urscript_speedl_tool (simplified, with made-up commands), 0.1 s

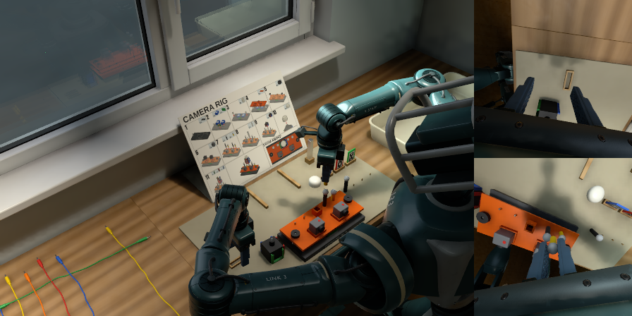R 207 1019 1082, 0 100 0, 27 0 96, 16. L -54 1072 853, 0 100 0, -53 0 85, 60. Base. Camera 1188, -3 65 76, 100 5 0

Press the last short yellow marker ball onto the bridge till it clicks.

right: speedl(in_tool([0.123, -0.191, 0.050, -0.01, -0.04, -0.30]), a=5)
right: rq_move(240)
left: speedl(in_tool([0.000, 0.000, 0.000, 0.00, 0.00, 0.00]), a=5)
left: rq_move(116)
set_base([0.000, 0.000, 0.00])
